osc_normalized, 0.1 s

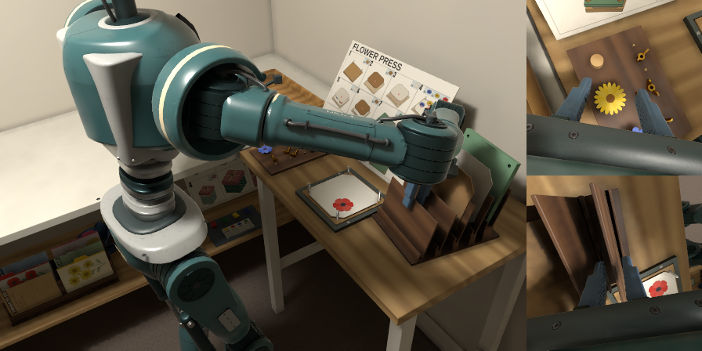R 450 -337 106, -21 7 -97, -92 33 22, 22. L 495 169 67, 42 -44 -79, -72 -69 1, 59. Base. Camera -261 -784 793, 45 66 -60, 78 -61 -9

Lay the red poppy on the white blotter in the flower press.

[0.000, 0.000, 0.000, 0.000, 0.001, -0.007, 0.60, 0.000, 0.000, 0.000, 0.000, 0.000, 0.000, -0.07, 0.000, 0.000, 0.000]
